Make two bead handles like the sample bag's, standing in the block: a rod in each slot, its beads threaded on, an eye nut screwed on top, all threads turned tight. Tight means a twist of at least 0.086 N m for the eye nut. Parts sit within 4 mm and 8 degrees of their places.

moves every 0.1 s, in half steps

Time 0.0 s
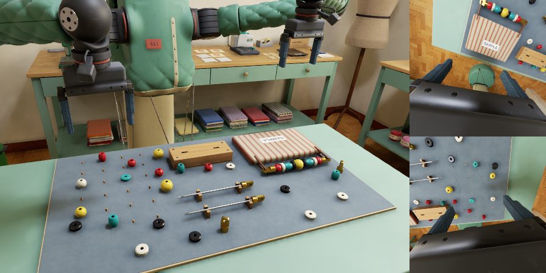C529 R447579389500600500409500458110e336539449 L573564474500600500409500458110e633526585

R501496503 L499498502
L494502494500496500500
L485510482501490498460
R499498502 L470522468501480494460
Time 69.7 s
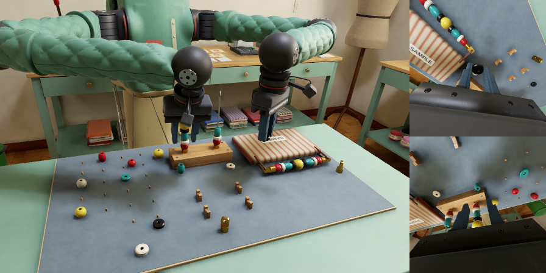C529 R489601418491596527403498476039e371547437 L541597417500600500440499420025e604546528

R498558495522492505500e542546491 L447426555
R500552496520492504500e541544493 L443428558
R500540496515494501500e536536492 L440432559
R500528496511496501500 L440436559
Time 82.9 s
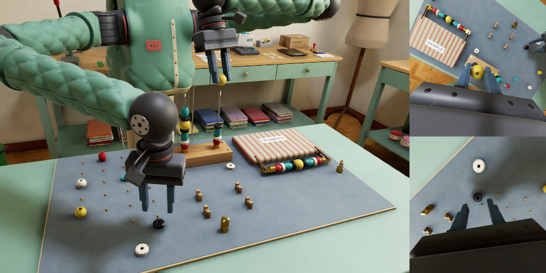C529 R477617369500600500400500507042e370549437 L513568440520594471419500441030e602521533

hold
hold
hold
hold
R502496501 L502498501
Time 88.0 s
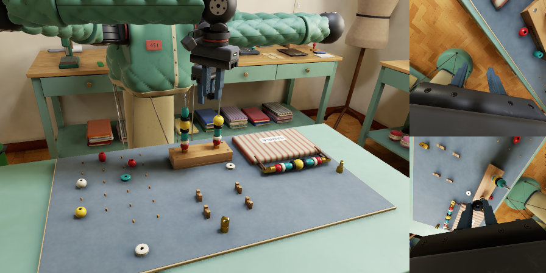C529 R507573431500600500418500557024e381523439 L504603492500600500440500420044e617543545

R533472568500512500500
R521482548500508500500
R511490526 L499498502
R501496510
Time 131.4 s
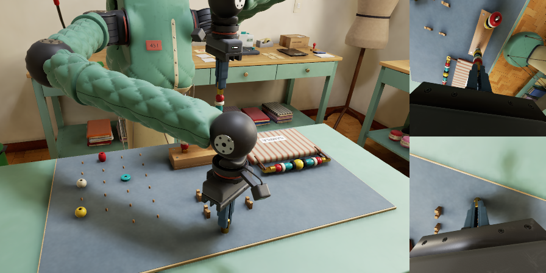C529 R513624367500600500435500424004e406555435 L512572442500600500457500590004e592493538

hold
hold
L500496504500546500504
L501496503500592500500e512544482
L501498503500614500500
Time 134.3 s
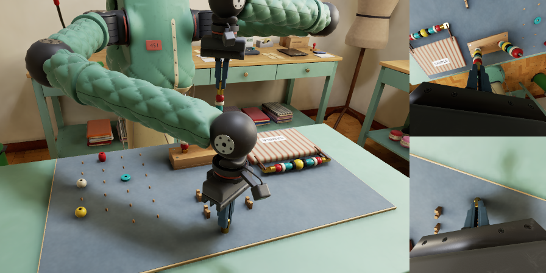C529 R513624367500600500435500424004e406555435 L512572442500600500402500518004e602534529

L499496502500604500523e496522491
L498496504500568500500
L500496504500526500500
L501498503
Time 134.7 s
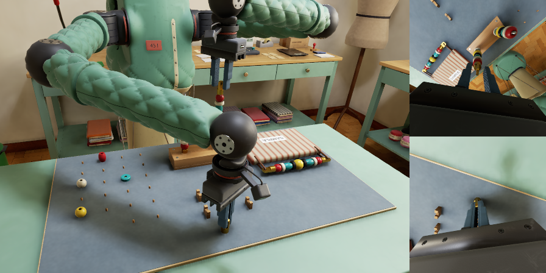C529 R513624367500600500435500424004e406555435 L512572442500600500423500564027e602536528

hold
L499498502
hold
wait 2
L501496503498454499500
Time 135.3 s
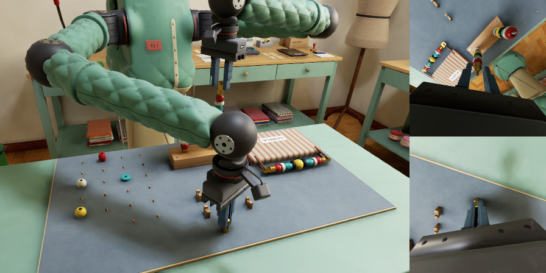C529 R513624367500600500435500424004e406555435 L512572442500600500421500561027e602536528

L501498503498408499500
L501496503500388500500e496492498
L499496502500386500500
L499496502500384500500e493486496
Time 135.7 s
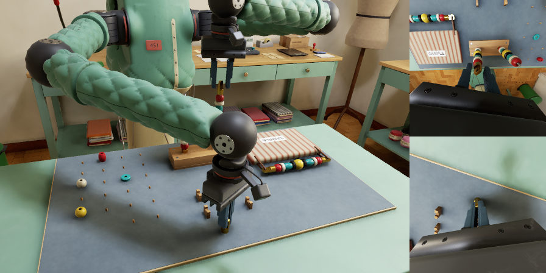C529 R513624367500600500435500424004e406555435 L512572442500600500401501485027e602533529

L498498504499388502500
L501496503499386502500
L501498503500388500500e493488496
L501496503500388500500
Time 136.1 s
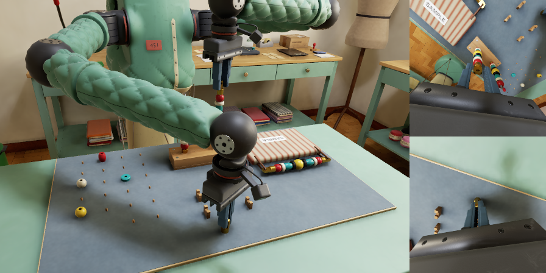C529 R513624367500600500435500424004e406555435 L512572442500600500445500416027e602528530

L499496502500386500500
L499498502500388500500e494486499
L501496503500388500500
L500496504500388500500
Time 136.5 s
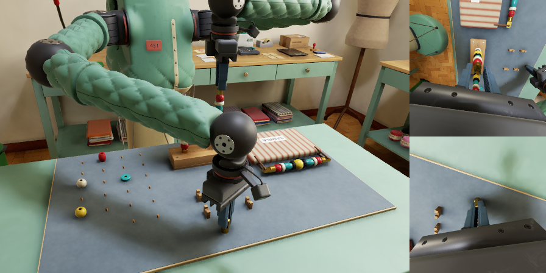C529 R513624367500600500435500424004e406555435 L512572442500600501525500403027e601523531

L499496502498388499500e494484499
L499498502498388499500
L501496503500388500500
L501498503499388502500e491480500
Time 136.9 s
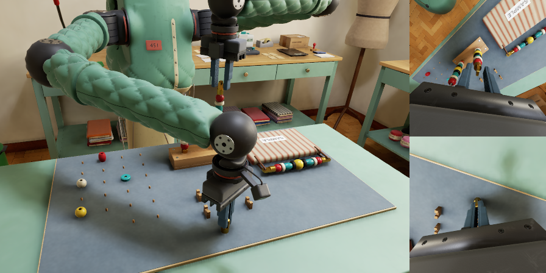C529 R513624367500600500435500424004e406555435 L512572442500600500588500453027e601518532

L501496503500386500500
L498496504500388500500
L498498504500388500500
L499498502500386500500e488478498
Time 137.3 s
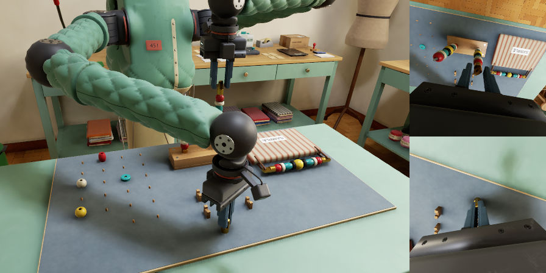C529 R513624367500600500435500424004e406555435 L512573442500600500594500534027e599511534

L501496503500388500500
L501496503498386499500
L501496503500388500500
L501496503500386500500e480470498
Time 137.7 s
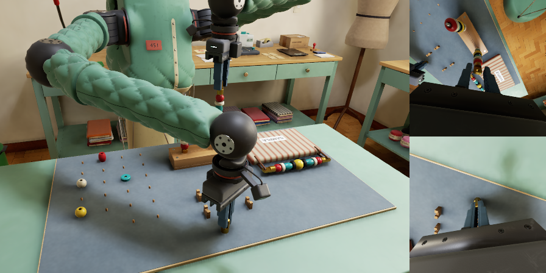C529 R513624367500600500435500424004e406555435 L512572442500600500538500592027e597504535

L501496503500390500500
L499496502500386500500
L499498502500394500473
L501498503500434500500
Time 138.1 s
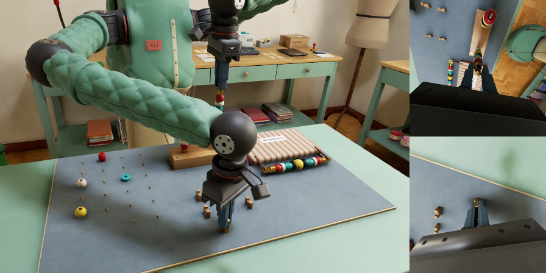C529 R513624367500600500435500424004e406555435 L512572442500600500462500593009e593495537

L501496503500474500500
L501496503500494500500
hold
hold
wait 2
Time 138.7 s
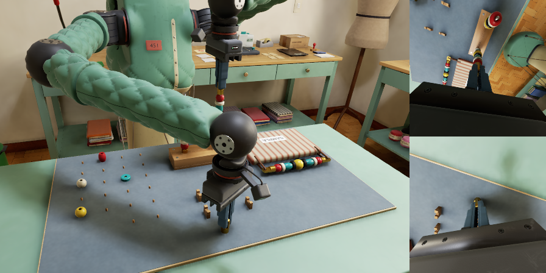C529 R513624367500600500435500424004e406555435 L512572442500600500457500590004e593494538

L501496503500546500504
L501498503500592500500e512544482
L501498503500612500500
L499498502500612500500
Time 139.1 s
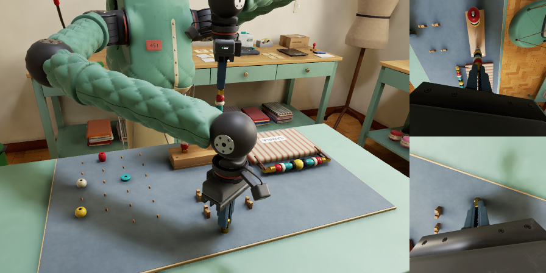C529 R513624367500600500435500424004e406555435 L512572442500600500510500599004e595500536

L499498502500612500500
L501498503500612500500e510546482
L500498504500614500500
L500496504500612500500
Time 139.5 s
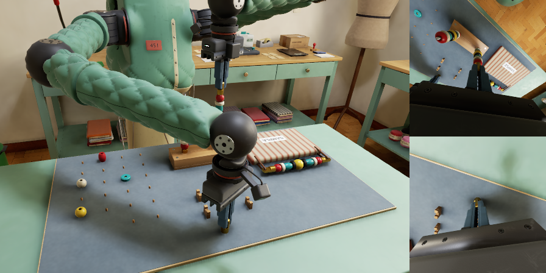C529 R513624367500600500435500424004e406555435 L512572442500600500574500567004e598508535

L501496503500612500500
L501498503500612500500e504542484
L499498502500610500500
L498496504500612500500
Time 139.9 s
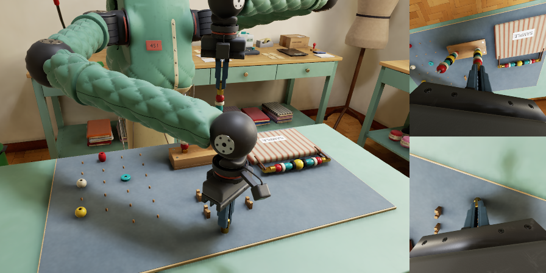C529 R513624367500600500435500424004e406555435 L512572442500600500598500480004e600515533

L499498502500612500500e503538486
L501498503500612500500
L501496503500612500500
L501496503500612500500
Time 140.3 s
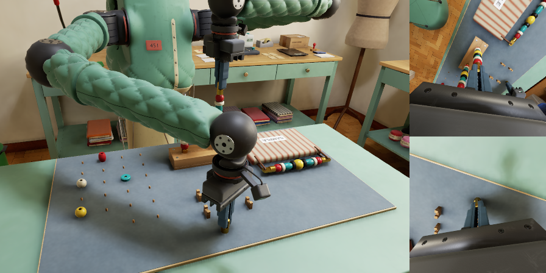C529 R513624367500600500435500424004e406555435 L512572442500600500552500415004e601521532

L499498502500614500500e497534485
L499498502500614500500
L498496504500614500500
L500498504500614500500e498532487
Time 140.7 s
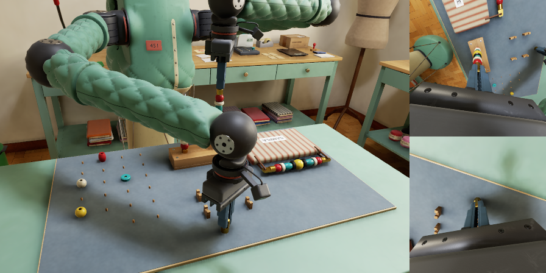C529 R513624367500600500435500424004e406555435 L512573442500600500471500404004e602527530

L501496503500612500500
L501496503500612500500
L499498502500610500500
L499498502500614500500e497526489
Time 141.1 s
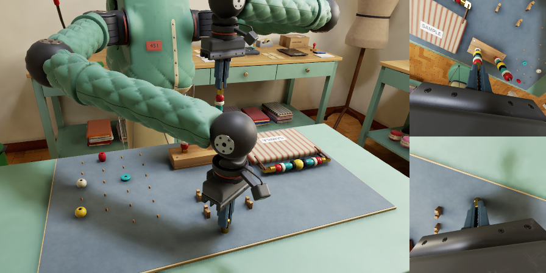C529 R513624367500600500435500424004e406555435 L512573442500600500410500457004e602532529

L499498502500612500500
L500496504500614500500
L500496504500612500500
L501498503500606500523e496522491
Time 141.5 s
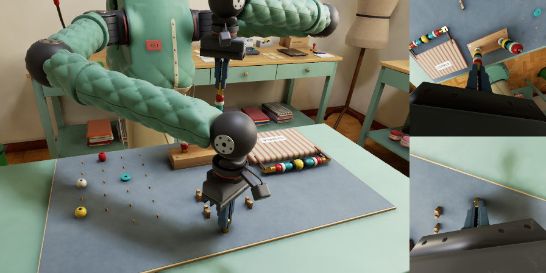C529 R513624367500600500435500424004e406555435 L512573442500600500407500538004e602535528

L499498502500566500500
L499496502500528500500
hold
hold
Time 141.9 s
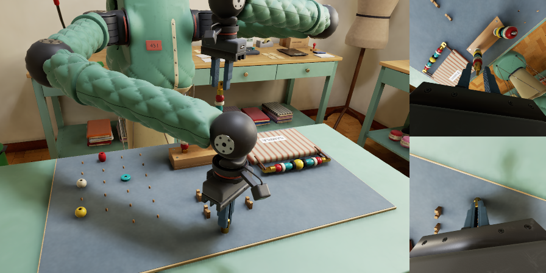C529 R513624367500600500435500424004e406555435 L512572442500600500423500564027e602536528

hold
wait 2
L501498503500454500500
L501498503500408500500
L500496504500390500500
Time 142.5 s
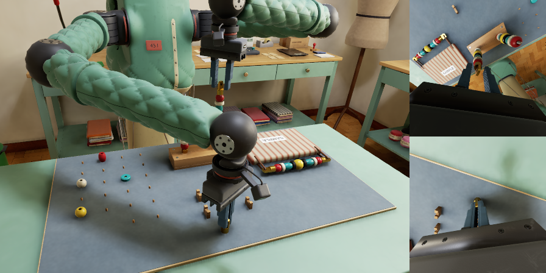C529 R513624367500600500435500424004e406555435 L512573442500600500406500535027e602535528

L498496504500388500500e495488497
L499498502500386500500
L501498503500388500500
L501498503500388500500
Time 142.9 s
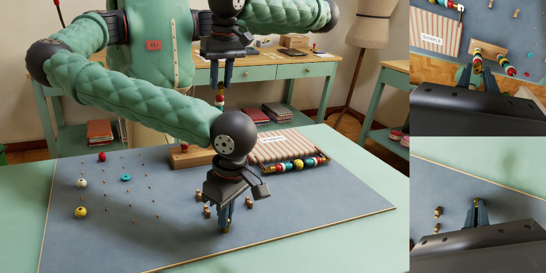C529 R513624367500600500435500424004e406555435 L512573442500600500411500454027e602531529

L499496502500390500500e496486500
L499496502498386499500
L501494503498386499500
L501498503500388500500
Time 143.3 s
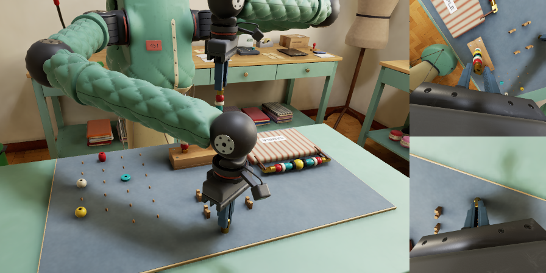C529 R513624367500600500435500424004e406555435 L512573442500600500474500404027e602526530

L501496503499388502500e494484499
L499498502500386500500
L499496502500384500500
L498498504500386500500e492484498
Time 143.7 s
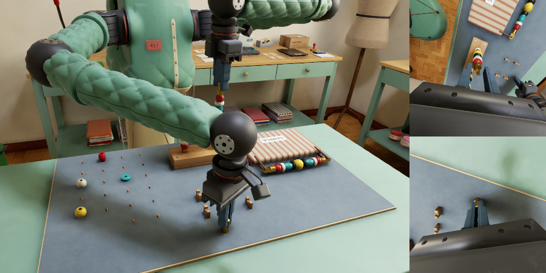C529 R513624367500600500435500424004e406555435 L512573442500600500554500416027e601521531

L501496503500388500500
L501496503498386499500
L501496503498386499500e490482497
L498498504500386500500
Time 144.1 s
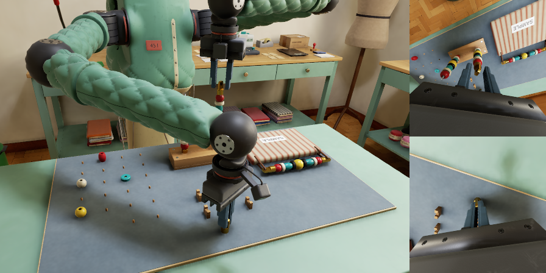C529 R513624367500600500435500424004e406555435 L512573442500600500599500483027e600515533

L499496502499388502500e488478498
L501498503500386500500
L501496503500386500500
L499496502500388500500
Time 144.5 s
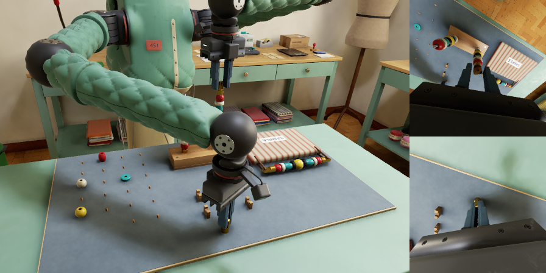C529 R513624367500600500435500424004e406555435 L512573442500600500579500562027e598508534

L501496503500388500500e483474498
L501496503500388500500
L499496502498388499500
L501498503500386500500
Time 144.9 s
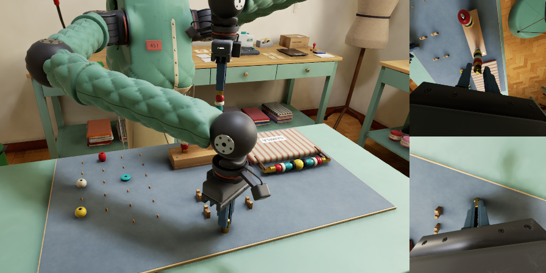C529 R513624367500600500435500424004e406555435 L512573442500600500518500598027e595500536

L500498504500396500473e480474496
L501496503500432500500
L499496502500472500500
hold
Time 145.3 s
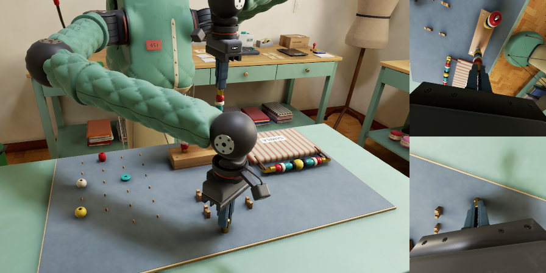C529 R513624367500600500435500424004e406555435 L512573442500600500457500590004e593495537

hold
hold
hold
L501498503500546500504
L501498503500592500500
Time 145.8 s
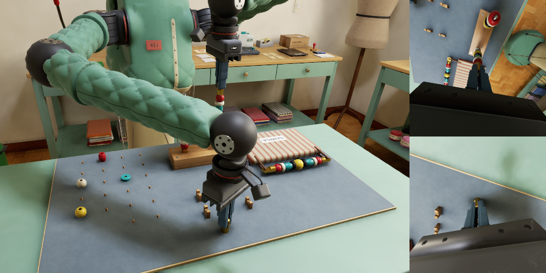C529 R513624367500600500435500424004e406555435 L512573442500600500469500595004e593496537

L501498503500612500500
L501498503500612500500e512548482
L498498504500612500500
L498498504500612500500
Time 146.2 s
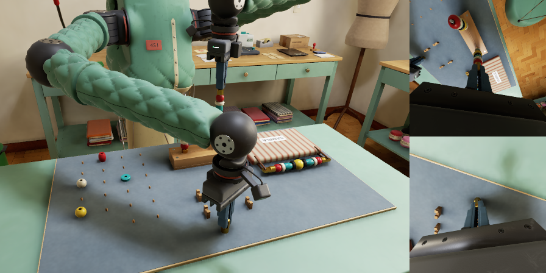C529 R513624367500600500435500424004e406555435 L512573442500600500539500592004e597504535

L501498503500616500500
L501498503499614502500e509546484
L501498503499614502500
L498498504500614500500
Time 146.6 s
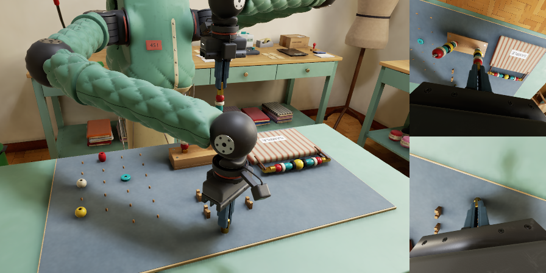C529 R513624367500600500435500424004e406555435 L512573442500600500597500523004e600512534

L499498502500614500500
L499498502500612500500e500538484
L501498503500614500500
L500498504500614500500
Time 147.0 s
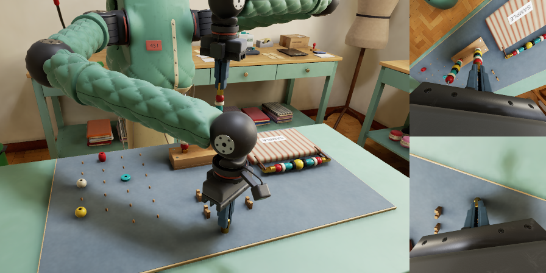C529 R513624367500600500435500424004e406555435 L512573442500600500583500444004e601518532

L500498504500614500500e500536484
L499498502500612500500
L499498502500616500500
L501498503500614500500
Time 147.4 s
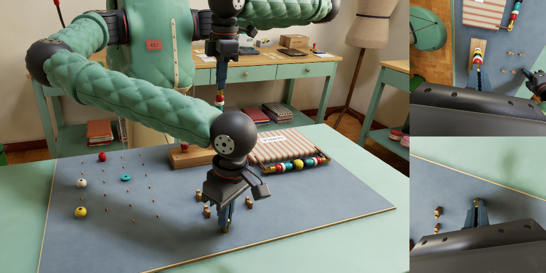C529 R513624367500600500435500424004e406555435 L512573442500600500513500401004e602524531

L501498503500614500500e498532487
L501498503500612500500
L499498502500614500500
L499498502500614500500e497528489
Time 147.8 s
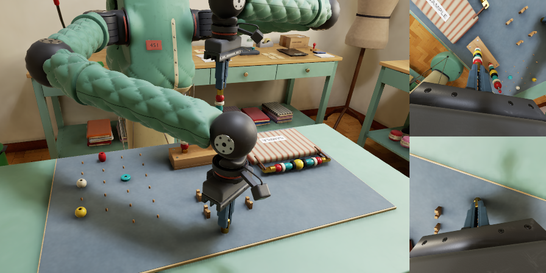C529 R513624367500600500435500424004e406555435 L512573442500600500435500424004e602530530

L499498502500612500500
L500498504500612500500
L500498504500612500500
L499498502500614500500e495526488
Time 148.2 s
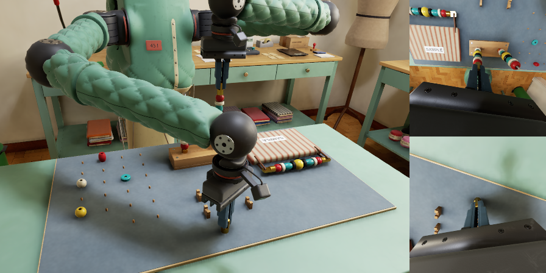C529 R513624367500600500435500424004e406555435 L512573442500600500400500496004e602534529

L499498502500614500500
L499498502500604500523
L500498504500570500500
L501498503500526500500
